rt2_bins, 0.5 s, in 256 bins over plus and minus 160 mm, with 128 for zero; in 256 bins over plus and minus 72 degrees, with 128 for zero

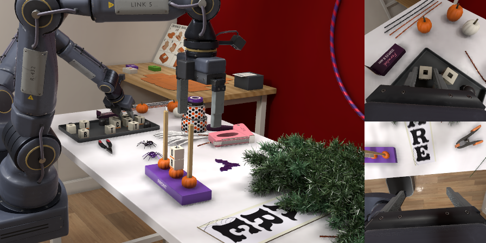R 321 -500 303, 0 0 -100, 0 -100 0, 110. L 631 445 27, 52 37 -77, 57 -82 0, 39. Base. Camera -254 -1316 571, 53 80 -27, 84 -54 3

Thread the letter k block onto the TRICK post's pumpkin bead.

0 128 128 128 128 128 128 0 128 128 128 128 128 128 189 128 128 128
